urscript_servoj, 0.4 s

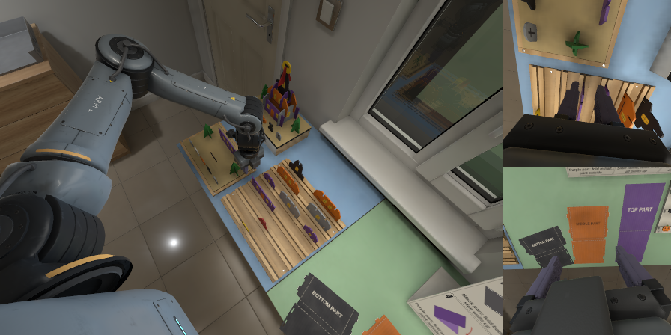R joints -34 129 8 125 -47 10 144, 370 -385 253, 0 0 -100, 0 -100 0, 94. L joints 88 52 -118 100 -61 -7 38, 445 324 111, 0 1 -100, 99 -15 0, 29. Torso joints 544. Base. Head 47 63. Camera 203 47 833, 31 34 -89, 74 -68 0
servoj([-0.5912, 2.2494, 0.1464, 2.1804, -0.8170, 0.1669, 2.5054]) # right
rq_move(0) # right
servoj([1.5350, 0.9068, -2.0642, 1.7426, -1.0628, -0.1135, 0.6609]) # left
rq_move(177) # left
set_torso([0.544])
set_base([0.000, 0.000, 0.0000])
set_head([0.8282, 1.0983])

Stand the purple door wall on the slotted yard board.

servoj([-0.6009, 2.2491, 0.1479, 2.1776, -0.8122, 0.1615, 2.5049]) # right
servoj([1.4872, 0.7726, -2.0280, 1.7966, -1.0814, -0.1727, 0.8433]) # left
set_torso([0.548])
set_base([0.000, 0.000, -0.0001])
